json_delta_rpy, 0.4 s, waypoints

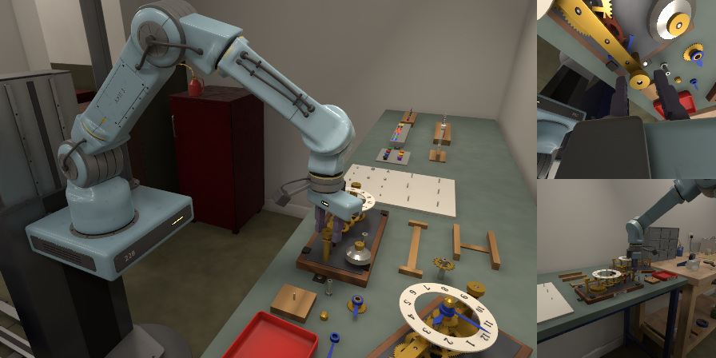R 628 48 94, 0 -1 -100, 88 -48 1, 34. Base. Camera 781 -530 461, -39 83 -41, 91 42 0

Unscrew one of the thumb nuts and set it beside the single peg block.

{"arm": {"position": {"x": 12.3, "y": 8.1, "z": -0.1}, "rotation": {"roll": 0.3, "pitch": -0.3, "yaw": -53.8}}}
